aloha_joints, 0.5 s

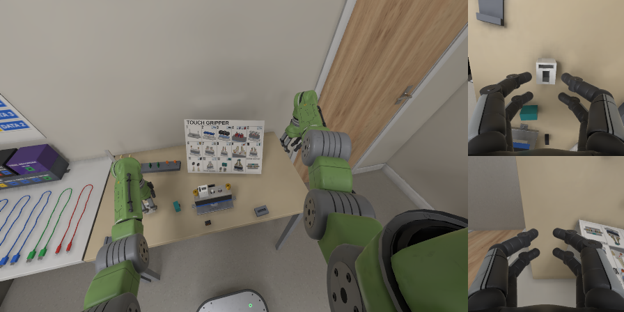R joints 21 59 27 4 146 107 34, 663 -421 201, 0 0 -100, -1 100 0, 22, tips 18 -19 146, 18 19 147, -18 19 146, -18 -19 146. L joints 10 17 32 49 41 -120 -138, 582 282 63, 0 0 -100, 98 20 0, 45, tips 18 31 146, 18 -30 146, -18 -30 146, -18 29 146. Torso joints 824. Base. Camera 113 -17 820, 66 -14 -74, -21 -98 0
[0.169, 0.294, 0.551, 0.850, 0.711, -2.090, -2.402, 0.36, 0.018, 0.031, 0.146, 0.018, -0.030, 0.146, -0.018, -0.030, 0.146, -0.018, 0.029, 0.146, 0.367, 1.029, 0.463, 0.062, 2.541, 1.876, 0.599, 0.17, 0.018, -0.019, 0.146, 0.018, 0.019, 0.147, -0.018, 0.019, 0.146, -0.018, -0.019, 0.146, 0.824, 0.000, 0.000, 0.000]

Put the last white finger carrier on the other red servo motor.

[0.168, 0.312, 0.491, 0.835, 0.661, -2.000, -2.451, 0.24, 0.018, 0.023, 0.147, 0.018, -0.022, 0.146, -0.018, -0.020, 0.147, -0.018, 0.022, 0.146, 0.367, 1.029, 0.463, 0.062, 2.541, 1.876, 0.599, 0.17, 0.018, -0.019, 0.147, 0.018, 0.019, 0.147, -0.018, 0.019, 0.146, -0.018, -0.019, 0.146, 0.824, 0.000, 0.000, 0.000]
